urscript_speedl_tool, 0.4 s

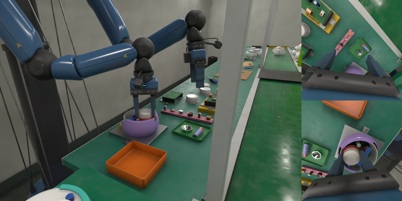R -28 288 639, 0 100 1, -100 0 -3, 49. L 178 202 719, 8 99 -8, -2 -8 -100, 94. Base. Camera 383, -1 36 93, 100 2 0

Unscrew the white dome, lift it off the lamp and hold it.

speedl(in_tool([0.000, 0.000, -0.001, 0.00, 0.01, -2.04]), a=5) # right
rq_move(143) # right
speedl(in_tool([0.000, 0.000, 0.000, 0.00, 0.00, 0.00]), a=5) # left
rq_move(0) # left
set_base([0.000, 0.000, 0.000])
